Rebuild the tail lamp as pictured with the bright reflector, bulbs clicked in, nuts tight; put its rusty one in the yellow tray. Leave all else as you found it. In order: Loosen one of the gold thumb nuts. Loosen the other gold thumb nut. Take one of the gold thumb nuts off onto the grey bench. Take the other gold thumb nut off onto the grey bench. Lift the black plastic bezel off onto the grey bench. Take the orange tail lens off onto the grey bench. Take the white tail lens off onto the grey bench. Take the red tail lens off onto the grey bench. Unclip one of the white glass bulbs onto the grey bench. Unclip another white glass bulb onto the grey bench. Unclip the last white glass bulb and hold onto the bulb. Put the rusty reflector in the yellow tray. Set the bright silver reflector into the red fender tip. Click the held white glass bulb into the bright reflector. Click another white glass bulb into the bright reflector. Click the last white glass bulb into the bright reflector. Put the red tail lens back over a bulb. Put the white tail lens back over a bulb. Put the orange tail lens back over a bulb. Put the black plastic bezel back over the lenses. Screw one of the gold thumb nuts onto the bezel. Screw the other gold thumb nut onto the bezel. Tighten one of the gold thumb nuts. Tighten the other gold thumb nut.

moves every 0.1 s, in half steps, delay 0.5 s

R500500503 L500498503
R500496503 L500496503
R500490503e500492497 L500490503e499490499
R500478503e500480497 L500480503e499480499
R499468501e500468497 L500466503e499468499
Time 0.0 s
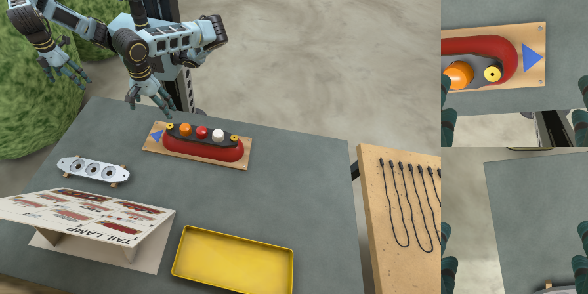C558 R361643412500600500596500470112t519434631i519566631m481566631r481434631e323603477 L446638374500600500404500530112t519566631i519434631m481434631r481566631e495606428

R500456503e501458499 L500456503e497458497
R500446503e503450497 L499444501e494452497
R500436503e504446498 L499436501e491446498
R499438501e503446497 L500438503e494446497
R499440501e503446497 L500440503e496446499
R500444503e503448497 L500444503e499446499
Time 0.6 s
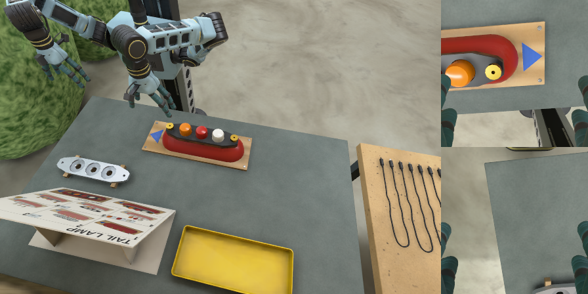C558 R361639412500600500596500470112t519434631i519566631m481566631r481434631e323599477 L446634374500600500404500530112t519566631i519434631m481434631r481566631e495601429

R500448503e500448497 L500446503e499448499
R500446503e500448497 L500446503e499448499
R500448503e500448497 L500448503e499448499
R500446503e501448499 L500446503e497448497
R500448503e501448499 L500448503e497448497
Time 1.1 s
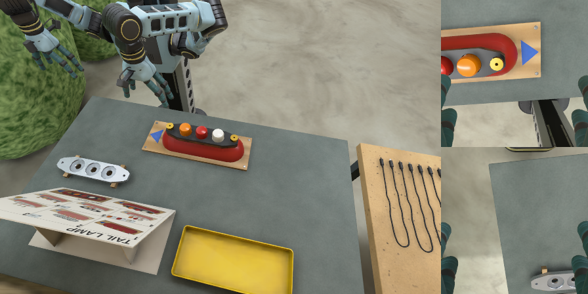C558 R361627412500600500596500470112t519434631i519566631m481566631r481434631e323587477 L446622374500600500405500530112t519566631i519434631m481434631r481566631e494590429

R500448503e500448497 L499448501e499448499
R500446503e500448497 L499446501e497446497
R499444501e500446497 L500444503e497446497
R499446501e500446497 L500446503e499446499
R500446503e500446497 L500446503e499446499
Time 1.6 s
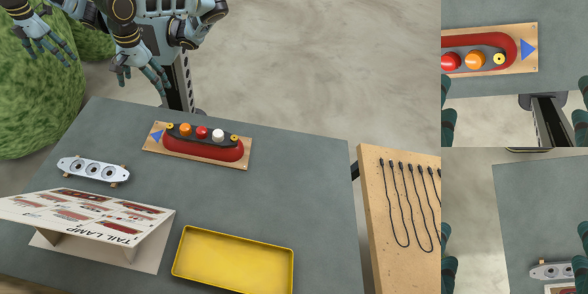C558 R361616412500600500596500470112t519434631i519566631m481566631r481434631e323576477 L446611374500600500405500530112t519566631i519434631m481434631r481566631e494579429

R500446503e500446497 L500446503e499446499
R500444503e501446499 L500442503e497446497
R500446503e501446499 L500444503e497446497
R500446503e501446499 L500444503e497448497
R500446503e500448497 L500448503e499448499
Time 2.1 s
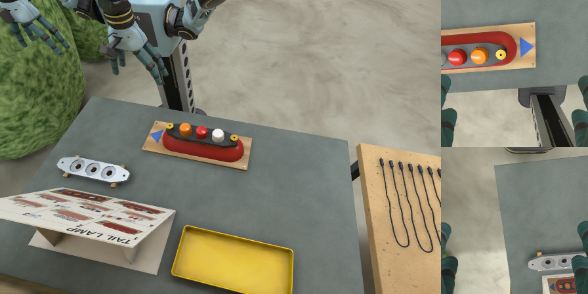C558 R361605412500600500596500470112t519434631i519566631m481566631r481434631e323565477 L446600374500600500405500530112t519566631i519434631m481434631r481566631e494568429

R500446503e500448497 L500448503e499448499
R500446503e500448497 L500446503e497448497
R500448503e500448497 L500448503e499448499
R500456503e499450499 L500454503e501450499
R500466503e497456497 L500466503e503456497
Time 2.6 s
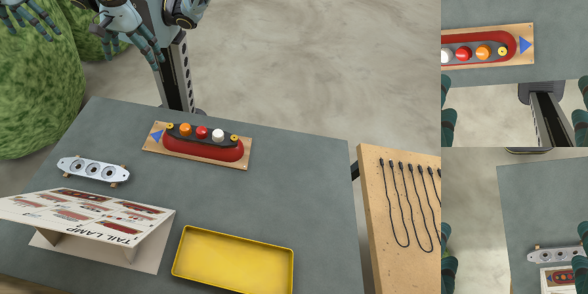C558 R361593412500600500596500470112t519434631i519566631m481566631r481434631e323553477 L446588374500600500405500530112t519566631i519434631m481434631r481566631e494556429

R500478503e497472497 L500478503
hold
hold
hold
hold
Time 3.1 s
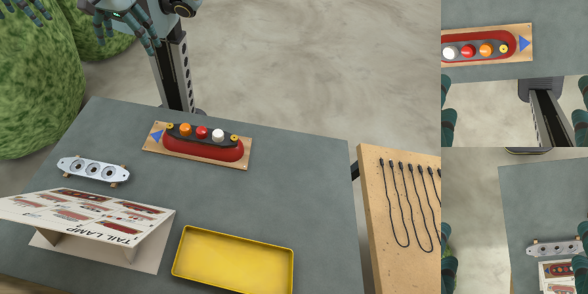C558 R361583412500600500596500470112t519434631i519566631m481566631r481434631e323543477 L446578374500600500404500530112t519566631i519434631m481434631r481566631e495546429

hold
B500504500
B501513500
B502523500
B503531500
B503540501
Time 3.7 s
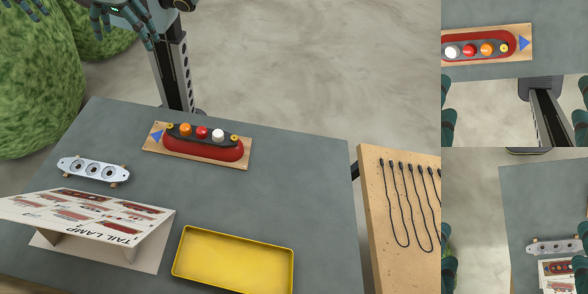C558 R361581412500600500596500470112t519434631i519566631m481566631r481434631e323541477 L446576374500600500404500530112t519566631i519434631m481434631r481566631e495544428

B503547501
B504553501
B505557501
B505561500
B504562500
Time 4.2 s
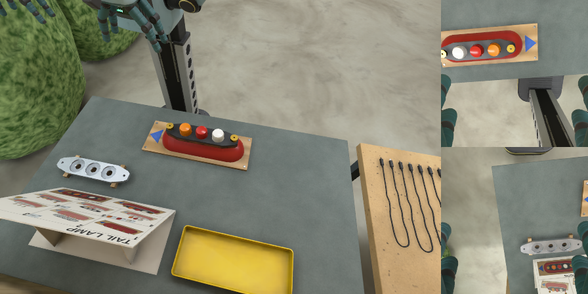C558 R371581408500600500596500470112t519434631i519566631m481566631r481434631e336541471 L456576370500600500405500530112t519566631i519434631m481434631r481566631e508544423

B504562501
B505560501
B505557501
B504552501
B503546500
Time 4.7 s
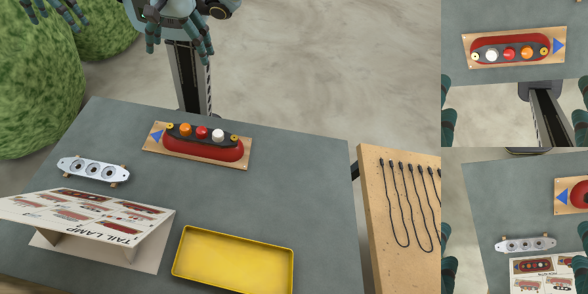C558 R400581396500600500596500471112t519434631i519566631m481566631r481434631e365541460 L485576359500600500404500529112t519566631i519434631m481434631r481566631e537544412

B503539500
B502531500
B502522501
B501512500
hold
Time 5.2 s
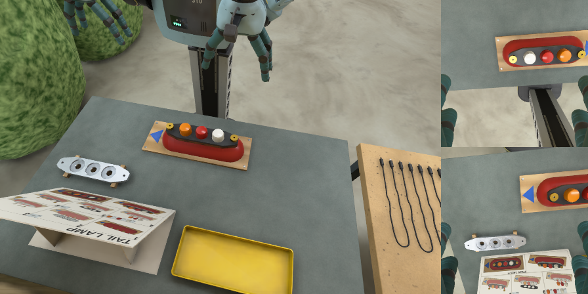C558 R430581384500600500596500471112t519434631i519566631m481566631r481434631e393541449 L515576347500600500404500529112t519566631i519434631m481434631r481566631e566544401

hold
hold
hold
hold
hold
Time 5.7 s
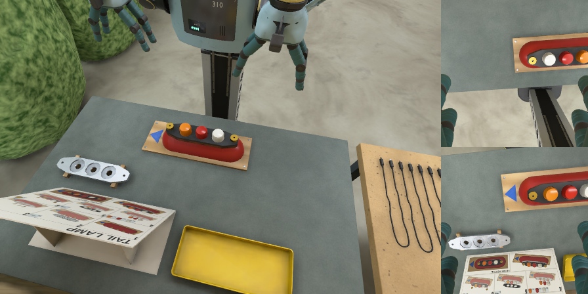C558 R442581380500600500596500471112t519434631i519566631m481566631r481434631e402541445 L527576343500600500404500529112t519566631i519434631m481434631r481566631e575544398

hold
hold
hold
hold
L500498503
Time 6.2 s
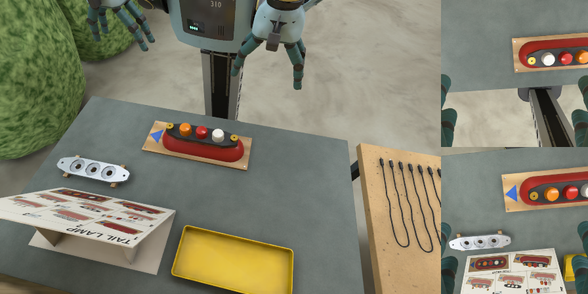C558 R441581380500600500596500471112t519434631i519566631m481566631r481434631e402541445 L527576343500600500404500529112t519566631i519434631m481434631r481566631e575544398

hold
hold
R504520501500498500500t500511500i500490500m500490500r500510500 L496518507500532500500t500489500i500511500m500511500r500489500e512520484
R508546500500494500500t500512500i500488500m500488500r500512500 L494540513500562500500t500488500i500512500m500512500r500488500e524532479
R515582495500492500500t500511500i500489500m500489500r500511500 L490574520500586500500t500489500i500511500m500511500r500488500
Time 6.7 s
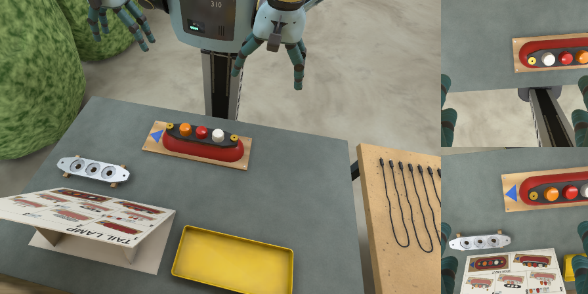C558 R441581380500600500596500471112t519434631i519566631m481566631r481434631e402541445 L526576343500600500404500529112t519566631i519434631m481434631r481566631e575544398

R521610492500492500500t500510499i500490499m500490499r500510499 L484600526500594500500t500489499i500511499m500511499r500489499
R525630490500492500500t500511500i500489500m500489500r500511500 L482618532500596500500t500489500i500511500m500511500r500489500
R526638492499492499500t500511500i500489500m500489500r500511500 L479626535501596501500t500488500i500511500m500511500r500489500e535548483
R528640493499492499500t500512500i500488500m500488500r500512500 L479628535501596501500t500488500i500512500m500512500r500488500e527546482
R528642493499492499500t500512500i500489500m500489500r500511500 L481630536501596501500t500488500i500512500m500512500r500488500e522546479
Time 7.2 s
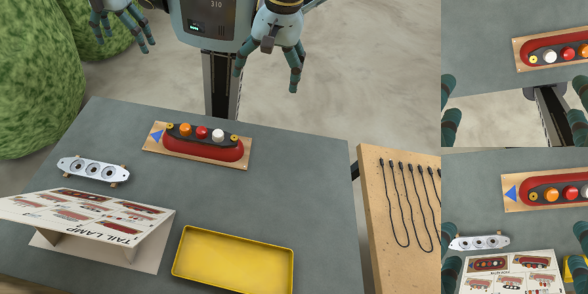C558 R442586380500600500596500473096t519444631i519557632m481557632r481443632e402542444 L526580344500600500413500548096t519556631i519443632m481443632r481557631e579548395

R528642493499492499500t500512500i500489500m500489500r500511500 L481630536501596501500t500488500i500511500m500511500r500488500e516546477
R528642490499492499500t500512500i500489500m500489500r500512500 L481630536501596501500t500488500i500512500m500512500r500488500e510546477
R528642490499492499500t500512500i500488500m500488500r500512500 L478630536500596503500t500488500i500512500m500512500r500488500e503546476
R526636492499492499500t500512500i500488500m500488500r500512500 L478630536500596503500t500488500i500512500m500512500r500488500e497544473
R522616493499492499500t500511500i500487500m500487500r500513500 L479628535500596503500t500489500i500513500m500513500r500487500e493544472
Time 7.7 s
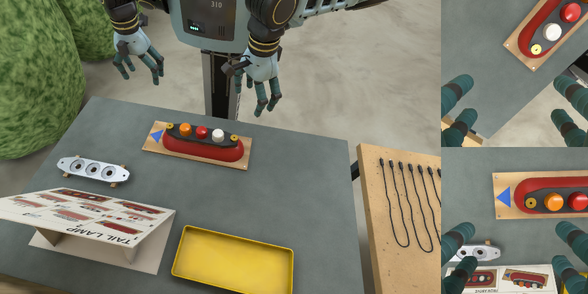C558 R447613377499600501598501478066t519460631i519542631m481542631r481458631e401548436 L522605350501600500464500593065t519539631i519458631m481458631r481542631e586558391

R515588495499492499500t500506500i500488500m500488500r500512500 L480622534501596501500t500495500i500511500m500511500r500492500e487546469
R510552498t500504500i500494500m500494500r500506500 L484602529501596501500t500496500i500506500m500506500r500494500e489554471
Rt500502499i500497499m500497499r500502499 L487578523500592500500t500496499i500505498m500505498r500495498
Rt500507498i500491497m500491497r500509497 L492546515499566501500t500489496i500515494m500515494r500484494
Rt500501500i500498500m500498500r500502500 Lt500499500i500501500m500501500r500498500
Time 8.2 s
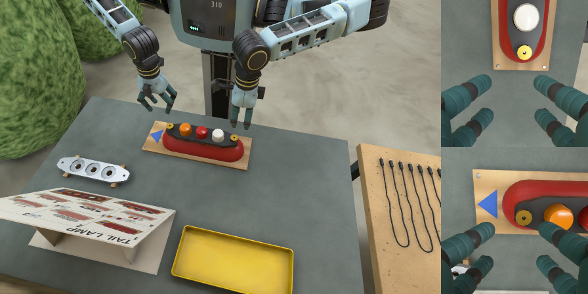C558 R453643375500600501599501484032t519478631i519526632m481526632r481474632e405557424 L517633357500600500533500594031t519521631i519475631m481475631r481525631e586567386

Lt500503501
Rt500497501i500502501m500502501
R499500501
Rr500499500
Lr500501500
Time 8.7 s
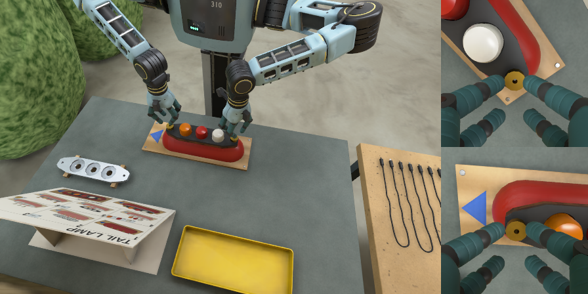C558 R455652374500600501599500487012t519486630i519515630m481515630r481485630e406560421 L514651361500600500582500558006t519511629i519488629m481488629r481511629e585575382

L499498504
R499498504
L499498504
L499498504
hold
L500498503
hold
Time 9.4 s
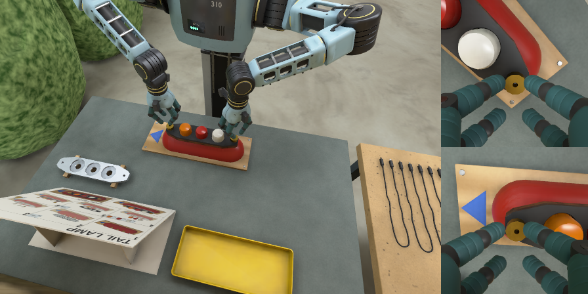C558 R455652374500600501599500487015t519484631i519516631m481516631r481484631e406560421 L514652361500600500583500556016t519516631i519484631m481484631r481516631e585575382

hold
R499508501497510500500 L501510501500510500500
R501518501497522500500 L503524500500520500500
R503526500500530500500 L503538500500526500500
R504528498500532500500 L504546498500526500500
R501530499500532500500 L503546500500518500500
R501532501500532500500 L501542501
R500534503500522500500 L500528503
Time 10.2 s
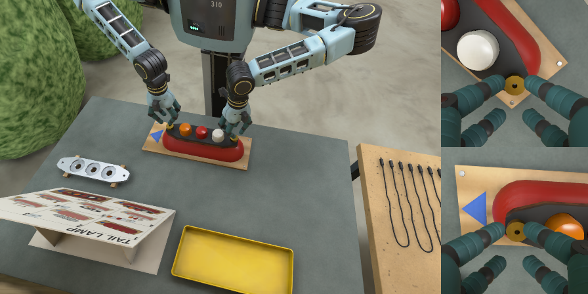C558 R455653374500600500598500482015t519484631i519516631m481516631r481484631e407560421 L515653361500600500586500552016t519516631i519484631m481484631r481516631e585576382

R500534503
R499524501
R499514501499502499500
R500504503
hold
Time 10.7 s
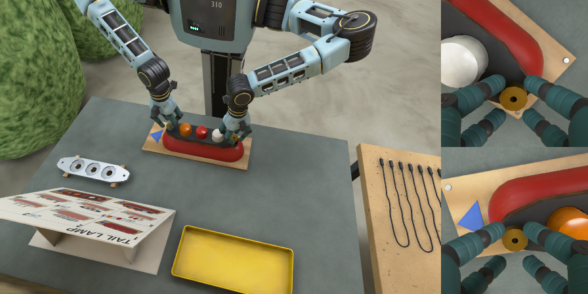C558 R455660374500600500592500461015t519484631i519516631m481516631r481484631e410562418 L515662361500600500591500541016t519516631i519484631m481484631r481516631e584579380

hold
hold
R499498501500496500500t500505500i500495500m500495500r500505500 L499498501500496500500t500495500i500505500m500505500r500495500
R499500501500490500500 L497500503500490500500
R499500501500476500500t500505500i500495500m500495500r500505500 L497500503500476500500t500495500i500505500m500505500
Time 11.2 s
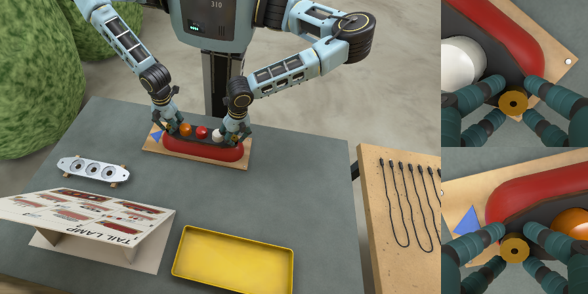C558 R456663374500600500591500459015t519484631i519516631m481516631r481484631e410564417 L515663361500600500591500541016t519516631i519484631m481484631r481516631e584579380

R499500501500456500500t500505500i500495500m500495500r500505500 L499500501500458500500t500495500i500505500m500505500r500495500
R499498501499420501500t500505500i500495500m500495500r500505500 L499498501500422500500t500495500i500505500m500505500r500495500e496494499
R500498503500388500500t500505500i500495500m500495500r500505500 L500498503499388499500t500495500i500505500m500505500r500495500
R499498504500364500500t500505500i500495500m500495500r500505500 L500498503499364499500t500495500i500505500m500505500r500495500
R499500501500354500500t500504498i500493497m500494497r500507497 L500498503500354500500t500497498i500504498m500505498r500497498e497494500
R497500503500352500500t500508495i500486493m500487493r500514493 L499498501500352500500t500493496i500511494m500512494r500490495
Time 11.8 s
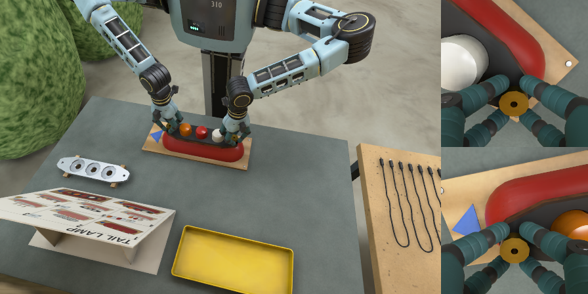C558 R455663374500600500594500466006t519489631i519511631m481511631r481488631e409564417 L515663361500600500587500549006t519511631i519488631m481488631r481511631e583580380

R500500503500350500500t500511493i500480489m500482489r500519489e484522499 L500498503500352500500t500489493i500518489m500518489r500483490e503512500
R500498503500350500500 L500498503499352499500t500488494m500518490
R499498504497350500500t500511495m500483491r500518490 L500498503499352499500i500517491m500518490r500483491
R499498504499350499500m500483491 L500498503499350499500
R497498503500350500500 L500496503500350500500e500500500
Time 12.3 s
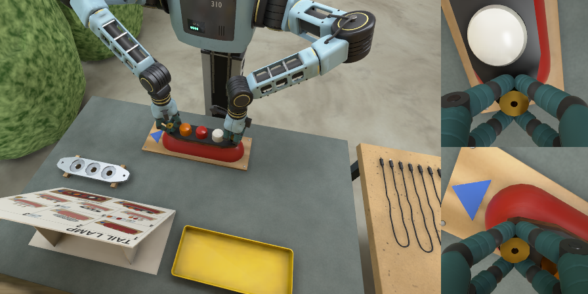C558 R455663374500600500587500549000t519494631i519508632m481506631r481493631e405569417 L515663361500600500521500598000t519507631i519493631m481492632r481507631e583578380

R499498501500350500500 L500496503500350500500
R499498501500350500500 L500496503500352500500
R499498501499350499500e493514502 L499498504499352499500e494494497
R497498503499352499500 L499498504499352499500
R497498503499352499500 L499498501499350499500
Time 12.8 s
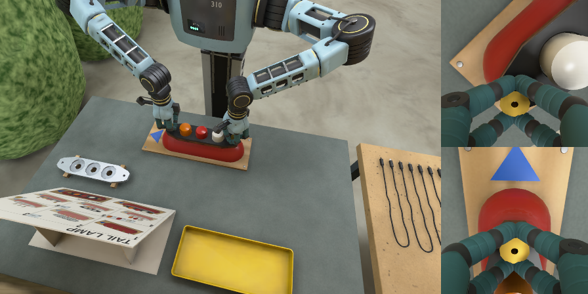C558 R455663374500600500497500600000t519496630i519507631m481505630r481494631e402574417 L515663361500600500424500565000t519506630i519495630m481494630r481505630e584580380

R499498501499350501500 L499498501500350500500e496494499
R499498501499350501500 L500496503500350500500
R499498501500350500500 L500496503500352500500
R499498501500350500500 L500498503500352500500e496496499
R500498503500350500500 L499498501501352499500
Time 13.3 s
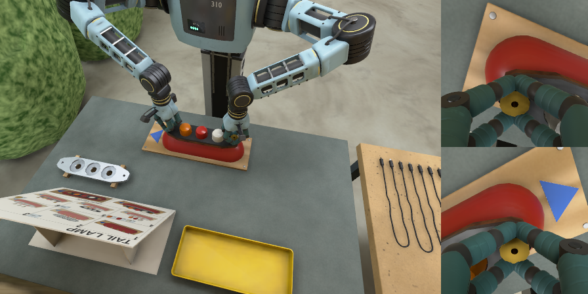C558 R455663374500600500410500544000t519496630i519507631m481505630r481494631e400577417 L515663361500600500407500463000t519506630i519495630m481494630r481505630e584580380

R500498503500350500500e497508500 L499498501501350499500
R499498501500350500500 L500498503500350500500e501510499
R499498501500350500500 L500498503500350500500
R499498501500350500500 L500498503500352500500
R500498503500350500500 L500498503500352500500
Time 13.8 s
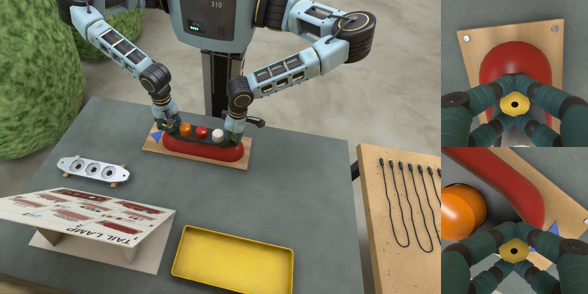C558 R455663374500600500420500441000t519496630i519507631m481505630r481494631e399581418 L515663361500600500488500401000t519506630i519495630m481494630r481505630e583579380

R499498504500358500500 L500498503500360500500
R499498501500398500500 L500498503500398500500
hold
hold
Lt499492497i500511495m500512494r500489495
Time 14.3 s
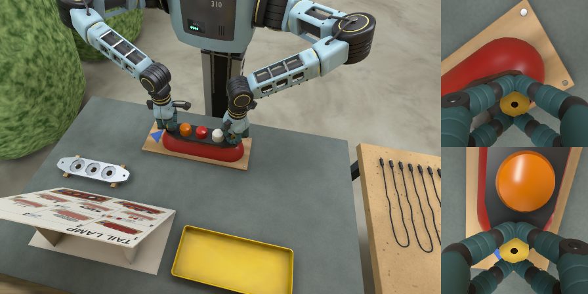C558 R455663374500600500515500401000t519496630i519507631m481505630r481494631e398583418 L515663361500600500582500443000t519506630i519495630m481494630r481505630e584580380

Lt499491496i500513494m500514493r500488494
Lt500492497i500511495m500512494r500489495
R500498503500504500500t499509495i500483491m500485492r500516491 L500496503500504500500t500497499i500505498m500506498r500496498
R500496503500514500500t499501499i500493496m500495497r500507496e504492498 L500494503500514500500t500501501i500499501m500499501r500502501
R500494503500544500500t499493500i500504499m500506500r500496499 L500494503500544500500t500508500i500492500m500492500r500509501e497494500
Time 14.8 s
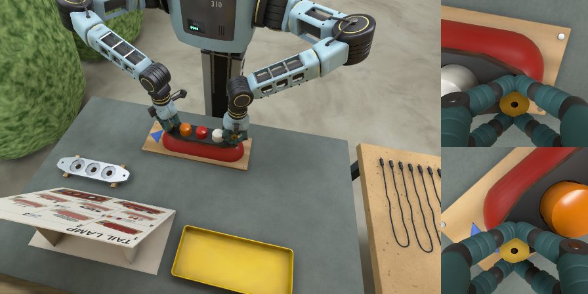C558 R455663374500600500565500424000t519496630i519507631m481505630r481494631e397584418 L515663361500600500600500495000t519506630i519495630m481494630r481505630e584581380

R499494501500586500500t500490501i500508500m500510501r500492500 L500496503500588500500i500492500
R497496503500622500500 L499496504500624500500t500507500i500492500m500493500r500508501
R497498503500640500500t500494501i500507501r500493501 L497498503500644500500i500496500r500504500e494498497
R500500503500648500500t500498501i500503501r500497501e508488497 L499498501500650500500m500499500
R500500503500650500500i500501500 L499500501500652500500
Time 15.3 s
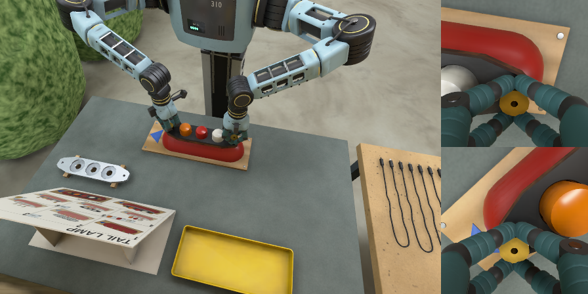C558 R456663374500600500558500419000t519494630i519507631m481506630r481493630e398583418 L515662361500600500599500486000t519508631i519492631m481492631r481508631e584580380

R500498503500650500500 L500498503500652500500
R500498503500650500500 L500498503500652500500
R500498503500650500500 L500498503499652501500
R500500503499650501500e507486498 L500500503499654501500e499502499
R500500503499650501500 L499500501499654501500
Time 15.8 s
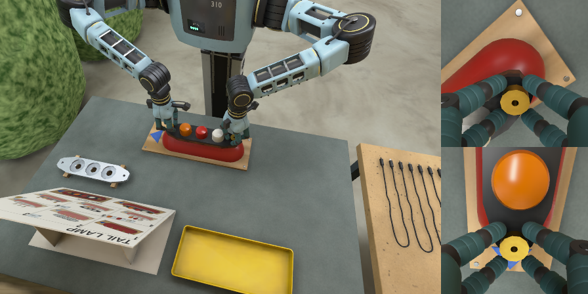C558 R455662374500600500466500406014t519485631i519515631m481515631r481485631e398581418 L515662361500600501543501410013t519515631i519485631m481486631r481515631e584580380

R500498503499650501500 L499498501500654500500
R499498501499650499500e508484500 L500498503500652500500
R499498501499650499500 L500498503500652500500e500498500
R500500503500650500500 L500500503499652501500
R500498503500650500500 L500498503499652501500
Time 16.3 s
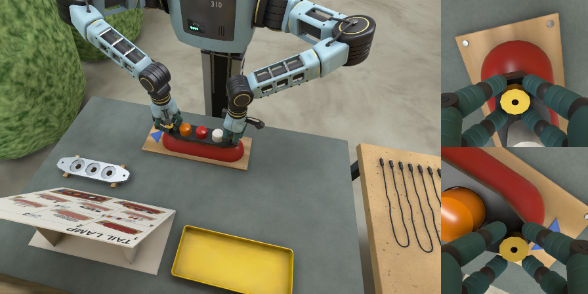C558 R455662374500600500401500486013t519485632i519515631m481515631r481485631e399579417 L515662361500600500438500421013t519515631i519485631m481486631r481515631e584581380

R500498503500650500500 L501498501500652500500
R499498501500650500500e513480498 L501498501500654500500e499502499
R499500501500650500500 L499500501500654500500
R499500501500650500500 L499500501500654500500
R500500503500648500500 L499500501500652500500e499502499
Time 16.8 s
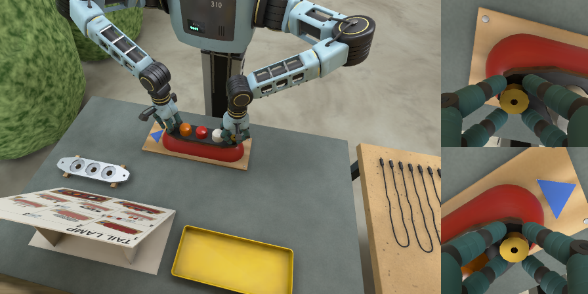C558 R455662374500600500442500582013t519485632i519515631m481515631r481485631e401575417 L515662361500600500402500520013t519515631i519485631m481486631r481515631e585582380

R500498503500650500500 L500498503500652500500
R500498503500650500500e520476499 L500498503501652501500
R500498503500650500500 L500498503501652501500
R499498501499650499500 L499498501500652500500e499502499
R499498501500650500500 L499498501500654500500
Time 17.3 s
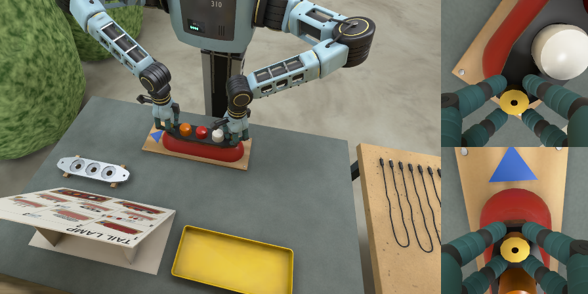C558 R455662374500600500545500589013t519485632i519515631m481515631r481485631e404571417 L515662361500600500475500597013t519515631i519485631m481486631r481515631e585582380

R497500503500624500500 L499500501500628500500
R499498501500578500500 L500500503500580500500
hold
R500498503
hold
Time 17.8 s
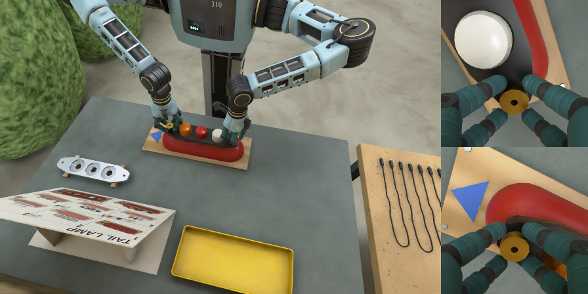C558 R455662374500600500600500501013t519485632i519515631m481515631r481485631e408565417 L515662361500600500575500566013t519515631i519485631m481486631r481515631e585583380

hold
R500502503499496499500t500506499i500495500m500495500r500506500 L499500501500496500500t500495500i500504500m500505500r500495500
R500504503499490499500 L499502501500490500500
R500502503499476499500t500506500m500495500 L499502501500476500500t500495500i500504500e494496497
R499500501500456500500t500505500i500495500m500495500r500506500 L499500501500456500500t500495500i500505500m500505500r500495500
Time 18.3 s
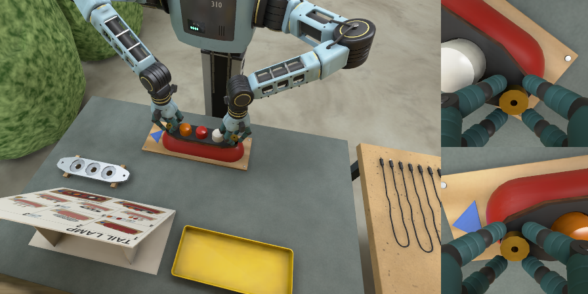C558 R455662374499600500594501467013t519485632i519515631m481515631r481485631e410564417 L515662361500600500593500536013t519515631i519485631m481486631r481515631e585583380

R499500501500422500500t500505500i500495500m500495500r500506500 L499498501499420499500t500495500m500505500r500495500
R499500501500388500500i500495500m500495500 L499498504499388499500t500495500i500505500m500505500r500495500e494496497
R500500503500366500500t500502499i500497499m500497499r500504498 L500500503500364500500i500505500m500504500r500496500
R500500503500358500500t500506497i500490495m500490495r500511494 L500500503500354500500t499497498i500503498m500505498r500496498
R500500503500354500500t500510494i500483491m500484491r500518490 L500500503500350500500t499492496i500510495m500512494r500490495e496494499
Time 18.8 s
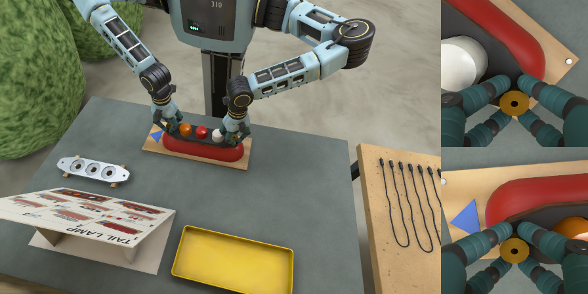C558 R456663374500600499598500479002t519492631i519510631m481510631r481491631e409564417 L515663361500600500588500547004t519509631i519489631m481490631r481510631e585583380

R497500503499352501500t500512494i500481490m500482490r500520489 L500500503500350500500t500488493i500516490m500519489r500483490
R497498503499352501500e489518501 L499498501500350500500t500487493i500518490m500519489r500482490
R499498504499352501500i500482490 L500498503500350500500
R500498503500352500500 L500496503499350499500
R500498503500352500500 L500496503499350499500e496496499
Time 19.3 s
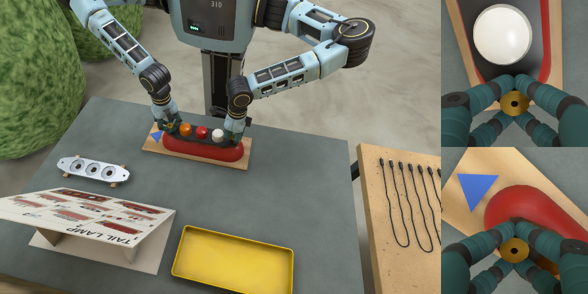C558 R456663374500600500577500564000t519495630i519507631m481506630r481494631e405570417 L515663361500600500515500599000t519506631i519493631m481493631r481506631e585583380

R499498501500354500500 L499498501499350499500
R497498503499354499500 L499498501499350499500
R499498501499352499500e492514500 L499498501499350499500
R499498501500352500500 L499496501500350500500
R499498501499352501500 L499496501500350500500e496496499
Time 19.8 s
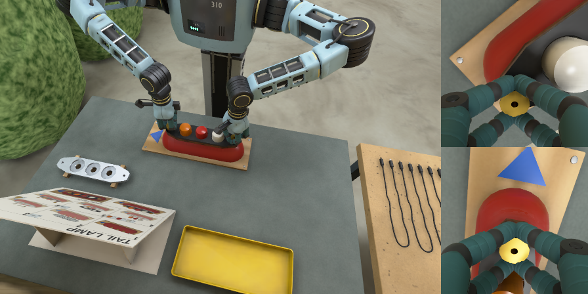C558 R456663374500600500480500598000t519496630i519507631m481505630r481494631e402574417 L515663361500600500419500559000t519505630i519494630m481496630r481503629e585582380

R499498501499352501500 L499498501500348500500
R500498503499352499500 L500498503499348499500
R499498501500352500500 L500498503499350499500e496494499
R499498501500352500500 L500496503499350499500
R500498503500354500500 L500496503500350500500
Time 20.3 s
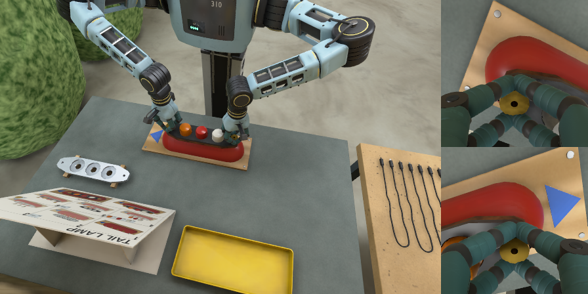C558 R455663374500600500404500529000t519496630i519507631m481505630r481494631e400577417 L515663361500600500410500456000t519505630i519494630m481496630r481502629e584582380

R500498503500354500500e497508500 L500498503500350500500
R500498503500352500500t499508496 L500498503500350500500e496494499
R499498504500352500500 L500498503500350500500
R499498504500352500500 L500496503500348500500
R499498504500352500500 L500496503500350500500
